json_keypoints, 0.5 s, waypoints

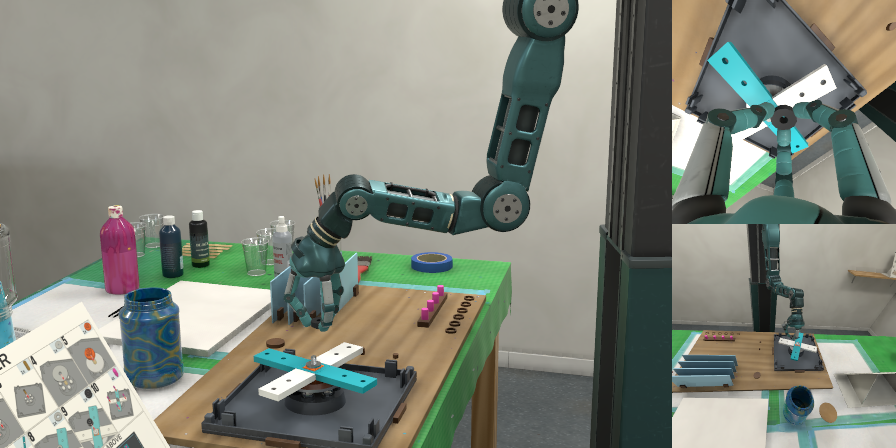R 469 53 165, 0 -1 -100, -99 11 0, 26, tips 0 -22 152, 18 11 152, -18 11 152. Base. Camera 333 1608 753, 6 -97 -25, -100 -6 -3
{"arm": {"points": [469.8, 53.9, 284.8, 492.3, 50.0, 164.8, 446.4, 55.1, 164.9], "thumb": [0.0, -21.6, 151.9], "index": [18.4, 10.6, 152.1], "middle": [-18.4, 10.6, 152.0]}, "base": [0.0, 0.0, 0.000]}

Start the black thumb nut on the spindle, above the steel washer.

{"arm": {"points": [478.2, 96.7, 253.1, 494.3, 96.2, 133.2, 462.6, 96.3, 133.1], "thumb": [0.0, -11.8, 147.7], "index": [4.5, 3.3, 145.2], "middle": [-4.7, 2.6, 145.2]}, "base": [-0.1, 0.0, 0.000]}
